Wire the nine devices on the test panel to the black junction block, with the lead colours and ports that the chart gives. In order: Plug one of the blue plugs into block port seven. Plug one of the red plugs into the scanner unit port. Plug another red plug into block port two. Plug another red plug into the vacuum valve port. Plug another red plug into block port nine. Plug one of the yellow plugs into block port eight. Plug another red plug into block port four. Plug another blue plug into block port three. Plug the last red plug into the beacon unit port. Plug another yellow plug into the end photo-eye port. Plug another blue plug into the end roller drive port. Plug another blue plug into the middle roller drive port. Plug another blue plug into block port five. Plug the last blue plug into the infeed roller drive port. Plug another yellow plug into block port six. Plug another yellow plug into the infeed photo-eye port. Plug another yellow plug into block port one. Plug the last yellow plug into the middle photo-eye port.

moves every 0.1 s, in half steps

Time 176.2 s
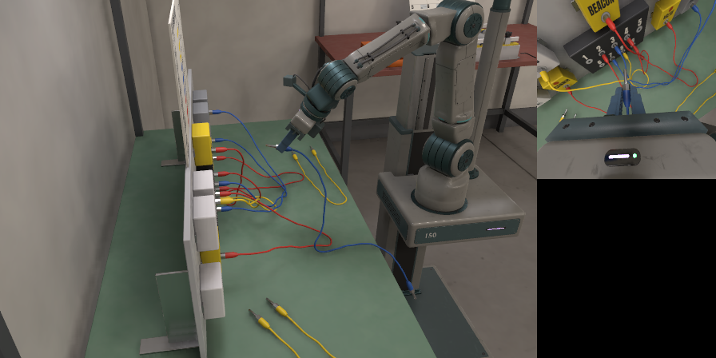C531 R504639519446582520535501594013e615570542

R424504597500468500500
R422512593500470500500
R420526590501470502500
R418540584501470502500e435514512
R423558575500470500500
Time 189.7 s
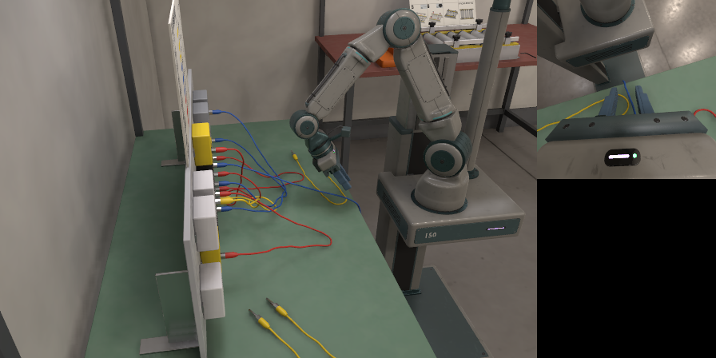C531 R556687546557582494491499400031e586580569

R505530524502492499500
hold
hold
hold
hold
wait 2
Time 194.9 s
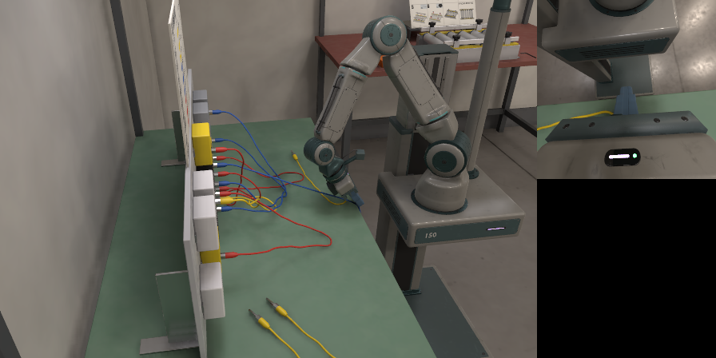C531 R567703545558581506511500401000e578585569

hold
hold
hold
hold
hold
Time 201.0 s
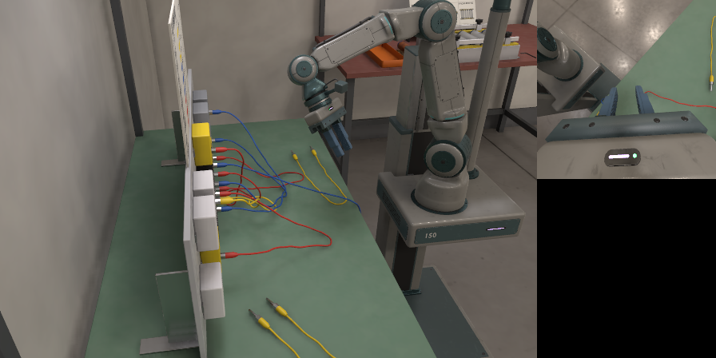C531 R547644519545582465440499420032e602572557

R503602569500448500500
R503602572502448499500
R499602574501448502497
R500600572501450502500e443532537
R501596566501454502500
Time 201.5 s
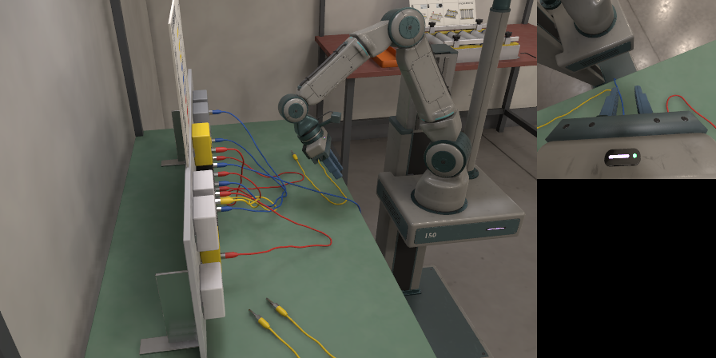C531 R548674540557582492486499401029e586579566

R500580552501464502500
R502558530501476502500
R504530512501488502500
R501510504
R500500500500500500500
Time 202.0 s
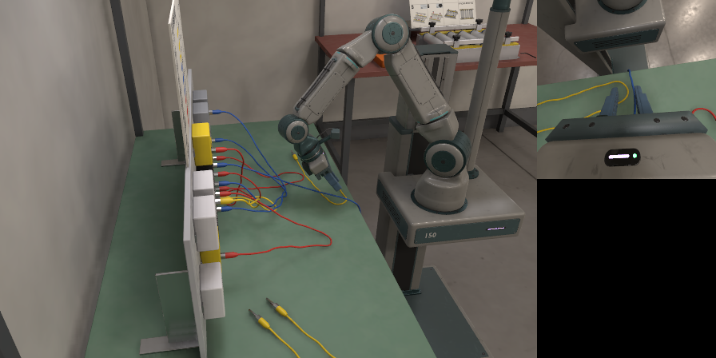C531 R549688547557582503506500400029e579584570

hold
hold
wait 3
R516510498500496507500
R533520494499490516500
R544528493498488518500
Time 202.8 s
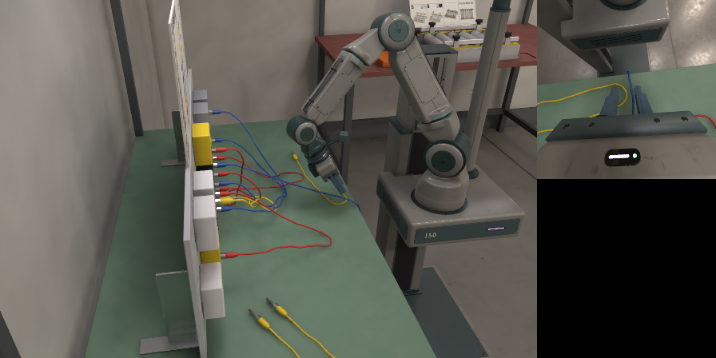C531 R553690546551586505510500401029e583582569

R543536491497490517500
R539544492498492514500
R531546492498494511500
R519538496
R509526499500498503500
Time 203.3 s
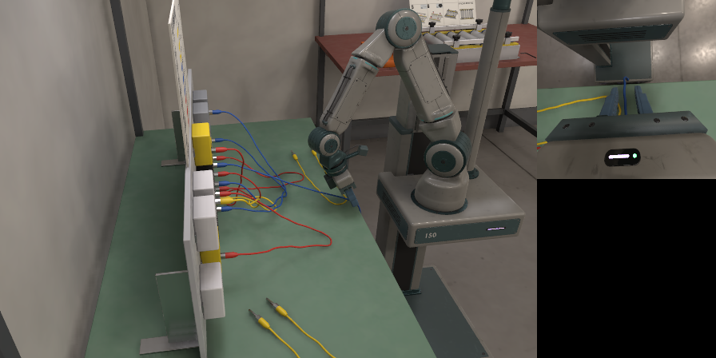C531 R561700544543590507515500401029e586579566

R503516500
R502512499
R500508500
hold
hold
R500500500500500500471
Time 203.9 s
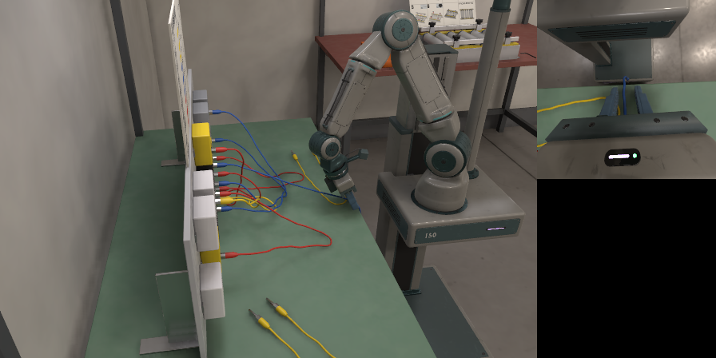C531 R561703545542591507516500401029e584581567

hold
hold
hold
hold
hold
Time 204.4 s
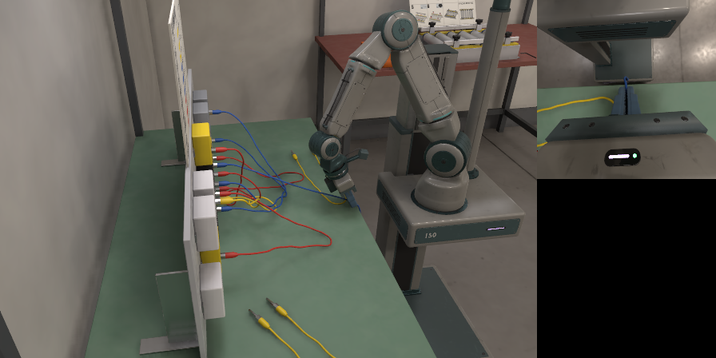C531 R561703545542590507516500401003e584581567

hold
hold
R497476500
R493452497
R490438497
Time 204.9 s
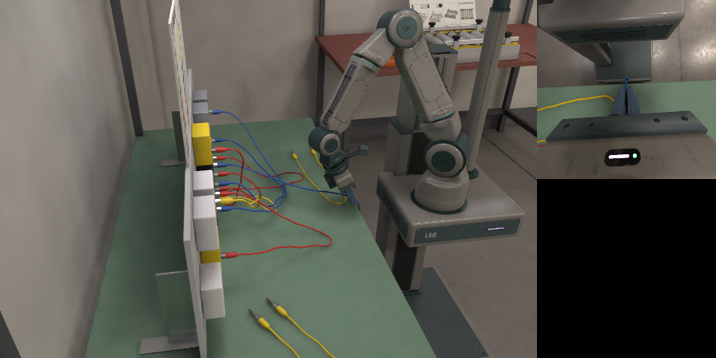C531 R560700544542591507516500401003e588578565

R488436497500502497500
R489434498
R489432498
R490432497500502497500
R489434495
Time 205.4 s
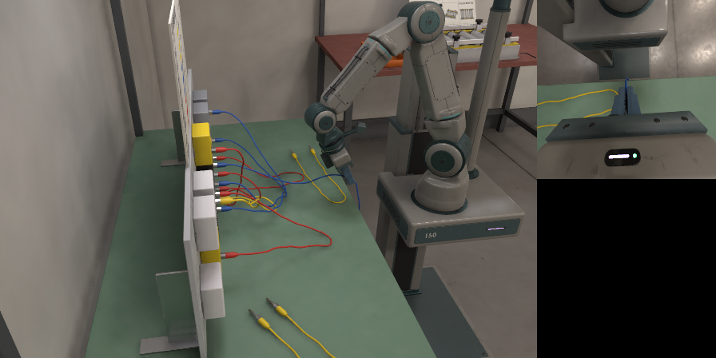C531 R557681544543590506515500401003e599573560

R488434497500502497500e524492495
R489434498500502497500e520494500
R489434498500504497500e519496499
R489434495500504497500e515496497
R488432494502504496500e513498493
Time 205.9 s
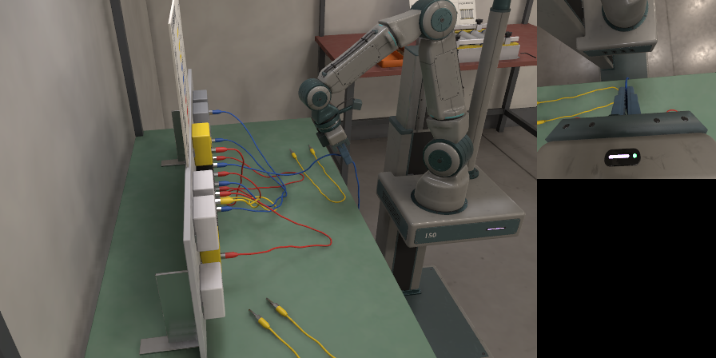C531 R555665543545589506513500401003e605571559

R488432494500506497500e510498493
R490434493499506496500e506498495
R488434494499508496500
R487434492501510494500
R486434488500512497500
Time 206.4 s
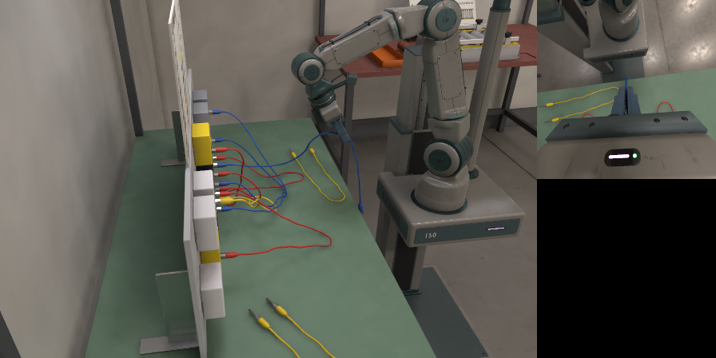C531 R551645541548588503506500400003e607571557

R487436485500514497500
R487436482499516496500
R485438476498524494500
R483442470499530496500
R484456465499536496500
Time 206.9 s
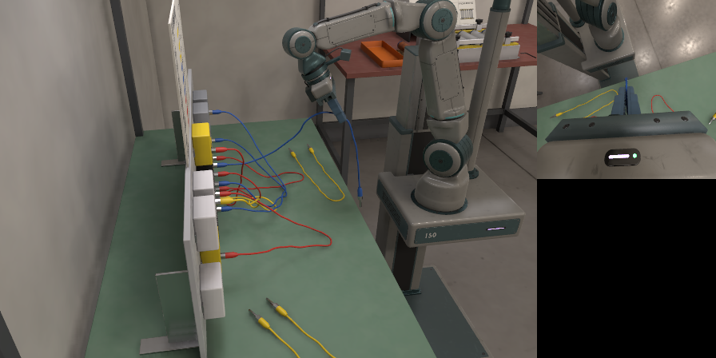C531 R547628536550586493487500401003e604572558

R487472458499538496500
R490488455499540496500
R492500454498540497500
R493508456499542498500
R494512455499542498500
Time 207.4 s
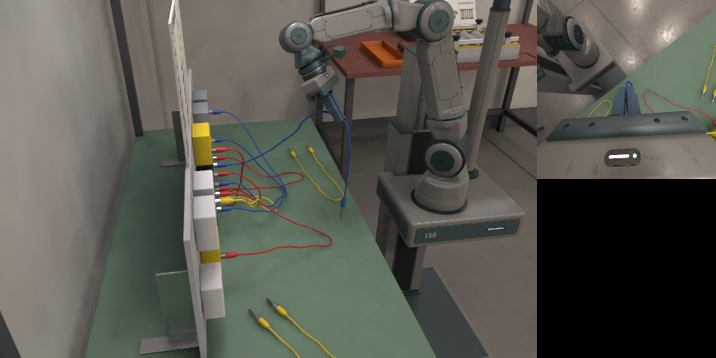C531 R544625526548584476456500410003e603572558

R496514456498538501500
R496512464498530501500
R498506480500518500500
hold
R500500500
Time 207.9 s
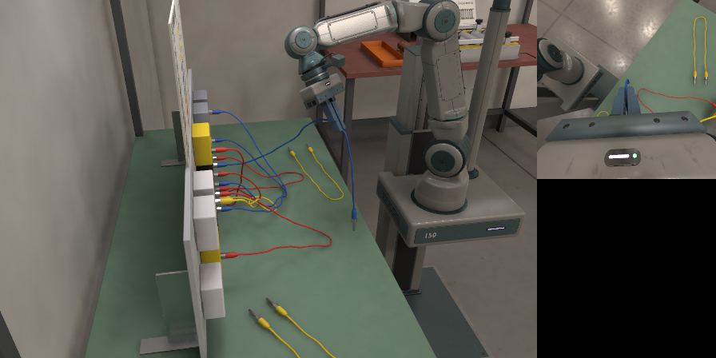C531 R543628517541584464434500425003e605571556

R503500500498500501500
hold
R500500500
hold
hold
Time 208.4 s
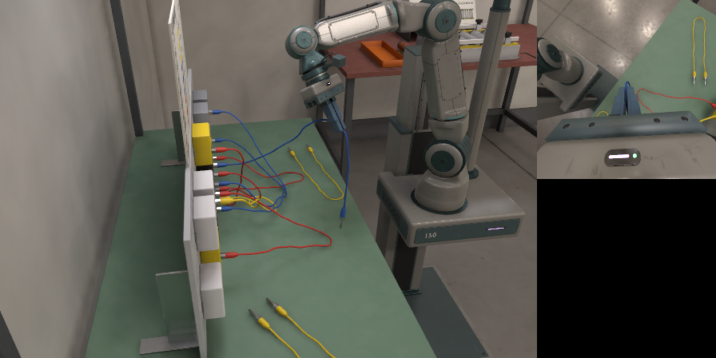C531 R543628517541584464434499425003e606571555

hold
hold
hold
R501504502500502500500
R497524510502510499500
